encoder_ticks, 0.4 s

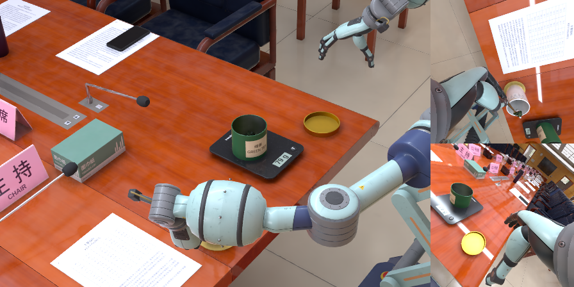R joints 100 40 -89 129 -115 81 -104, 465 -73 965, -1 0 -100, 97 26 -1, 96, tips 15 -21 117, 21 115 119, 4 116 120, -13 115 117. L joints 69 83 -66 58 116 -99 89, 442 601 922, 29 -88 -38, 23 -32 92, 0, tips 16 -41 123, 17 -53 125, 7 -45 63, -10 -44 56. Torso joints 315. Camera -331 1417 2041, 51 -59 -63, -78 -62 -5
3191,2506,1033,3515,739,2973,870,96,15,-21,117,21,115,119,4,116,120,-13,115,117,2837,2991,1301,2703,3371,925,3066,0,16,-41,123,17,-53,125,7,-45,63,-10,-44,56,315

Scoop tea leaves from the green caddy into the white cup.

3191,2507,1033,3515,738,2973,869,96,15,-22,118,21,116,119,4,116,120,-13,115,117,2918,2993,1317,2875,3154,894,3181,0,20,-59,116,20,-34,116,7,-45,63,-10,-44,56,315
